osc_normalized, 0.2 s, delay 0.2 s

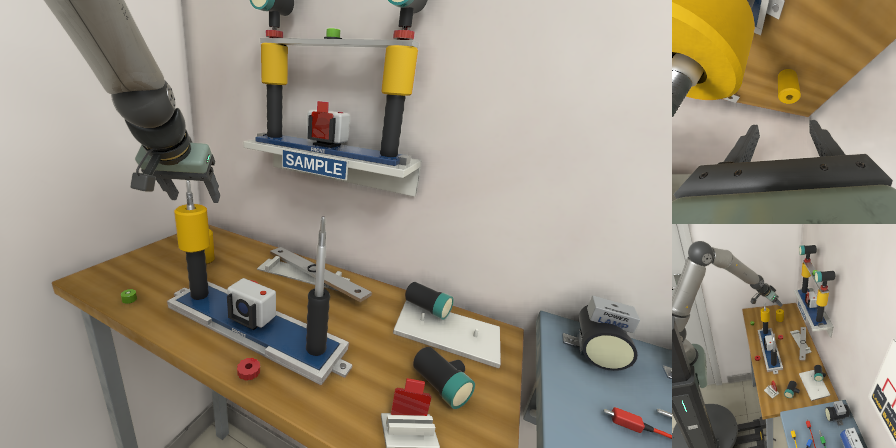R 314 -539 172, 26 -52 -81, 89 45 0, 72. Base. Camera -216 -95 394, 41 -83 -38, -88 -46 7

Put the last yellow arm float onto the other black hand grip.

[0.044, -0.028, -0.162, 0.018, 0.007, 0.006, -0.30, 0.000, 0.000, 0.000]
